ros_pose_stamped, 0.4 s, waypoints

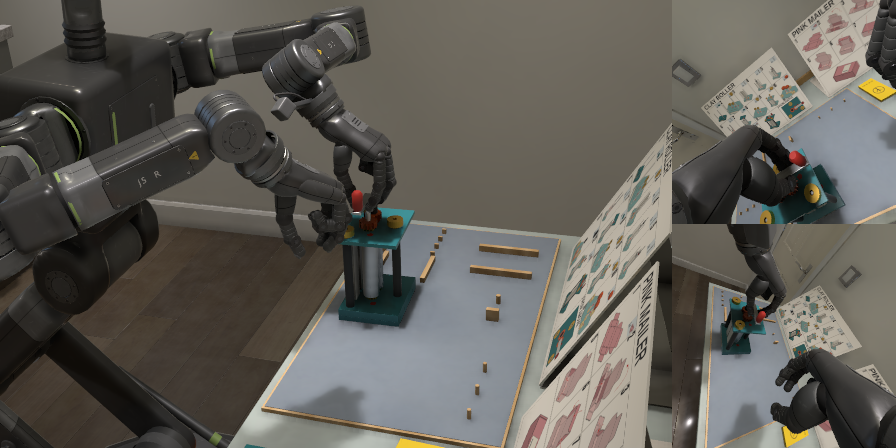R 481 -238 245, 0 0 -100, 65 76 0, 23, tips 15 28 124, 24 65 125, 6 65 125, -10 40 66, -21 39 60. L 488 -35 214, 1 -3 -100, -100 -3 -1, 9, tips 15 -33 124, 23 -57 125, 7 -57 125, -10 -43 56, -22 -42 51. Base. Camera 895 -1253 821, -31 84 -45, 94 32 -6
right_pose: {position: {x: 0.4810, y: -0.2384, z: 0.2453}, orientation: {x: 0.343, y: 0.939, z: 0.000, w: 0.001}}
right_gripper: {position: 0.0225}
right_thumb: {thumb_x: 0.0150, thumb_y: 0.0277, thumb_z: 0.1242}
right_index: {index_x: 0.0240, index_y: 0.0653, index_z: 0.1254}
right_middle: {middle_x: 0.0058, middle_y: 0.0652, middle_z: 0.1249}
right_ring: {ring_x: -0.0101, ring_y: 0.0401, ring_z: 0.0662}
right_little: {little_x: -0.0213, little_y: 0.0389, little_z: 0.0597}
left_pose: {position: {x: 0.4883, y: -0.0349, z: 0.2139}, orientation: {x: 0.717, y: -0.697, z: 0.015, w: 0.007}}
left_gripper: {position: 0.0091}
left_thumb: {thumb_x: 0.0154, thumb_y: -0.0325, thumb_z: 0.1240}
left_index: {index_x: 0.0235, index_y: -0.0566, index_z: 0.1252}
left_middle: {middle_x: 0.0070, middle_y: -0.0567, middle_z: 0.1254}
left_ring: {ring_x: -0.0100, ring_y: -0.0430, ring_z: 0.0558}
left_little: {little_x: -0.0220, little_y: -0.0421, little_z: 0.0509}
base: {forward: 0.0000, left: 0.0000, turn_left: 0.000}

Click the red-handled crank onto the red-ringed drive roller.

right_pose: {position: {x: 0.4811, y: -0.2383, z: 0.2453}, orientation: {x: 0.343, y: 0.939, z: 0.000, w: 0.001}}
right_gripper: {position: 0.0224}
right_thumb: {thumb_x: 0.0152, thumb_y: 0.0278, thumb_z: 0.1242}
right_index: {index_x: 0.0239, index_y: 0.0661, index_z: 0.1253}
right_ring: {ring_x: -0.0103, ring_y: 0.0402, ring_z: 0.0654}
right_little: {little_x: -0.0210, little_y: 0.0388, little_z: 0.0598}
left_pose: {position: {x: 0.4877, y: -0.0352, z: 0.2105}, orientation: {x: 0.717, y: -0.697, z: 0.014, w: 0.008}}
left_gripper: {position: 0.0000}
left_thumb: {thumb_x: 0.0167, thumb_y: -0.0463, thumb_z: 0.1196}
left_index: {index_x: 0.0227, index_y: -0.0501, index_z: 0.1234}
left_middle: {middle_x: 0.0062, middle_y: -0.0497, middle_z: 0.1219}
left_ring: {ring_x: -0.0101, ring_y: -0.0432, ring_z: 0.0557}
left_little: {little_x: -0.0216, little_y: -0.0421, little_z: 0.0508}
base: {forward: 0.0001, left: 0.0001, turn_left: 0.000}
